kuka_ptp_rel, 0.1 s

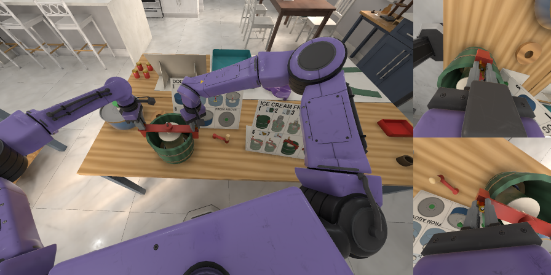R joints 118 19 51 93 98 73 -160, 509 -76 217, 0 0 -100, -30 95 1, 16. L joints 101 31 69 77 -50 -93 150, 589 165 216, 0 1 -100, 98 -20 0, 16. Torso joints 817. Base. Head -16 58. Camera 117 -21 739, 52 -15 -84, -28 -96 0

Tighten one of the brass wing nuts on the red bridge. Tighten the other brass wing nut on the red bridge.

R: PTP_REL {A1 0.02, A2 0.07, A3 -0.01, A4 0.06, A5 -0.01, A6 -0.03, A7 0.00}
R: GRIP(0.0)
L: PTP_REL {A1 0.03, A2 -0.12, A3 -0.07, A4 -0.07, A5 0.11, A6 -0.06, A7 0.22}
L: GRIP(8.8)
